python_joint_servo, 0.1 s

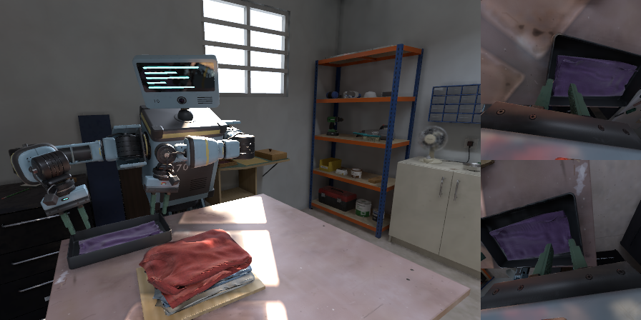R joints 131 98 -102 121 100 -89 25, 343 -451 968, 2 20 -98, -3 -98 -20, 31. L joints 115 -15 -89 85 89 -80 98, 348 -212 964, -1 -20 -98, -4 -98 20, 31. Torso joints 425. Base. Camera 1205 -397 1330, -83 52 -22, 53 85 -2
right.servo_j([2.279, 1.705, -1.778, 2.110, 1.746, -1.547, 0.442])
right.gripper.move(0.031)
left.servo_j([2.012, -0.261, -1.549, 1.480, 1.552, -1.391, 1.704])
left.gripper.move(0.031)
torso.move(0.425)
base.move(0.000, 0.000, 0.000)

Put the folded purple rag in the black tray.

right.servo_j([2.302, 1.680, -1.715, 2.118, 1.779, -1.624, 0.484])
right.gripper.move(0.034)
left.servo_j([2.050, -0.225, -1.501, 1.522, 1.584, -1.436, 1.708])
left.gripper.move(0.034)
